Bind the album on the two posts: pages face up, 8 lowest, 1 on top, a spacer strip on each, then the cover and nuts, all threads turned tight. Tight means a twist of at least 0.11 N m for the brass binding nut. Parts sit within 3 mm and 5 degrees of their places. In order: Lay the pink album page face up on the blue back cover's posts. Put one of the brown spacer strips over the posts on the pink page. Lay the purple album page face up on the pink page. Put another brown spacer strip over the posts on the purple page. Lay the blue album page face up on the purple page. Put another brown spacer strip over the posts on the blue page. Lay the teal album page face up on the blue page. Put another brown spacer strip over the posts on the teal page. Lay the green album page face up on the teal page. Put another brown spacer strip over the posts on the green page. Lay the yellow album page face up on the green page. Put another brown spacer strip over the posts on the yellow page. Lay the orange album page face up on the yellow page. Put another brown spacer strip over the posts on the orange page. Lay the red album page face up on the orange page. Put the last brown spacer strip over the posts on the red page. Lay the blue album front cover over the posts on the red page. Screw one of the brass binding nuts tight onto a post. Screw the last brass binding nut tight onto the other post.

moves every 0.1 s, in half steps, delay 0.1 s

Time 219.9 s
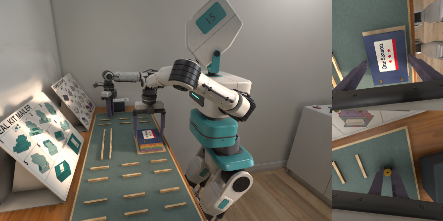C520 R411624551500600500517500598020e479562583 L483614465500600500597500523118e515526401

hold
hold
R500490498 L500490500
R503476494500498500500 L501480494
R515454480500492500500 L505470479
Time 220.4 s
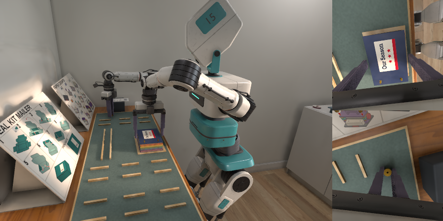C520 R411623551500600500517500598020e479562583 L483613465500600500597500523118e515526401

R530436460500482500500 L510466459500500500460
R551436433500472500500 L519476430500500500460
R566448411500462500500e499474496 L524490409500500500460
R574470402500458498500 L526498397
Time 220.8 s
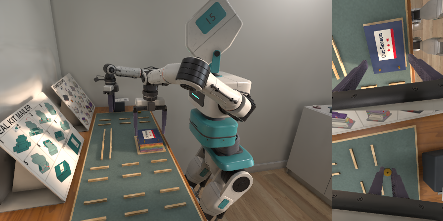C520 R418611542499600500504500600020e479558583 L485607456500600500597500524118e522524392

R577490396498456498500 L527500393
R577500394498456498500 L529502391
R577502396500456498500 L529500391
R577500396500454498500 L529500391498500500461
